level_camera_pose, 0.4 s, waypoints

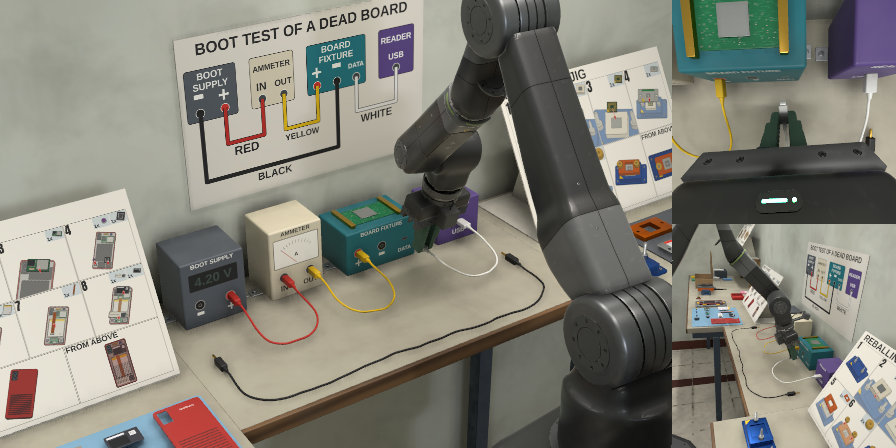R 132 905 1607, -19 94 28, 83 0 56, 12. Camera 968, -1 47 88, 100 3 0
R533726652481594528583500556012

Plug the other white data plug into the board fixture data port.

R530729657482594529586500552000
